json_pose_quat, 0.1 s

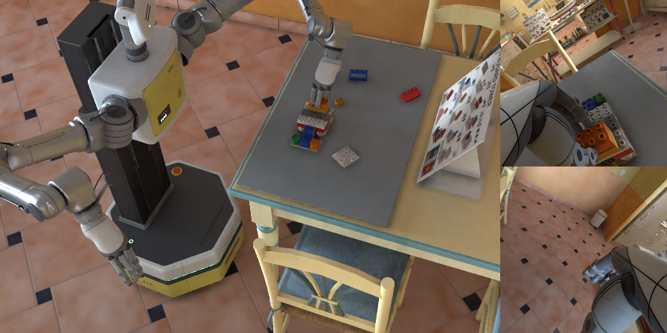R 371 -621 284, 0 0 -100, 90 -43 0, 104, tips 9 -10 133, 25 112 135, 7 113 135, -11 113 131. L 562 225 107, -7 -4 -100, -10 99 -3, 25, tips 15 -29 134, 27 -70 136, 7 -72 135, -11 -47 61. Base. Camera 1070 -1174 1608, -31 55 -78, 91 41 -7
{"right": {"position": [0.371, -0.621, 0.284], "rotation": [0.001, -0.845, -0.534, 0.000], "gripper": 0.104, "thumb": [0.009, -0.010, 0.133], "index": [0.025, 0.112, 0.135], "middle": [0.007, 0.113, 0.135], "ring": [-0.011, 0.113, 0.131]}, "left": {"position": [0.562, 0.225, 0.107], "rotation": [0.035, 0.048, -0.998, 0.017], "gripper": 0.025, "thumb": [0.015, -0.029, 0.134], "index": [0.027, -0.070, 0.136], "middle": [0.007, -0.072, 0.135], "ring": [-0.011, -0.047, 0.061]}, "base": [0.000, 0.000, 0.000]}

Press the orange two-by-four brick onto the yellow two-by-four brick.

{"left": {"position": [0.562, 0.225, 0.102], "rotation": [0.035, 0.047, -0.998, 0.017], "gripper": 0.010, "thumb": [0.021, -0.073, 0.114], "index": [0.023, -0.047, 0.127], "middle": [0.006, -0.052, 0.127]}}
